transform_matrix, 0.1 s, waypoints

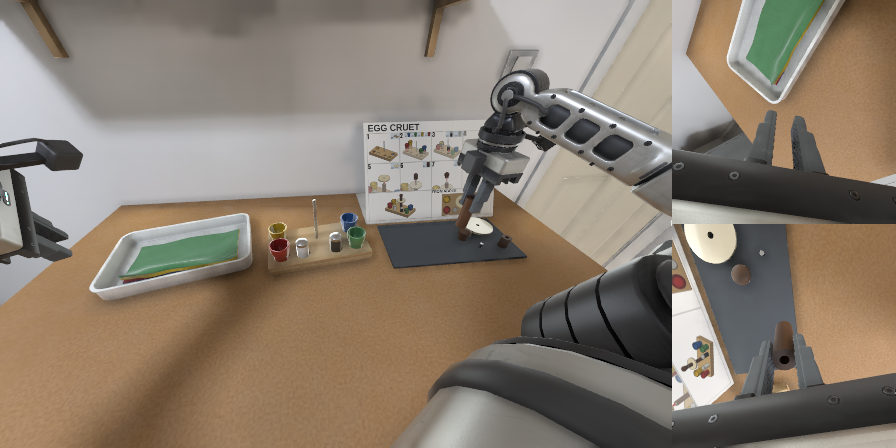R 276 -528 172, 0 -1 -100, -91 41 0, 22. L 522 135 221, 50 0 -87, -87 0 -50, 18. Base. Head -35 38. Camera 110 -50 433, 64 -46 -61, -58 -81 0
right matrix: -0.414 -0.910 -0.001 0.276 -0.910 0.414 -0.005 -0.528 0.005 -0.002 -1.000 0.172; gripper: 0.022
left matrix: 0.001 -0.866 0.500 0.522 -1.000 -0.001 -0.001 0.135 0.001 -0.500 -0.866 0.221; gripper: 0.018
base: 0.000 0.000 0.000
head: -0.619 0.658

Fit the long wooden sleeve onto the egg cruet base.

right matrix: -0.414 -0.910 0.001 0.319 -0.910 0.414 -0.004 -0.482 0.003 -0.002 -1.000 0.198; gripper: 0.017
left matrix: 0.010 -0.866 0.499 0.522 -1.000 -0.008 0.007 0.134 -0.002 -0.500 -0.866 0.222
base: 0.000 0.000 0.001
head: -0.604 0.655
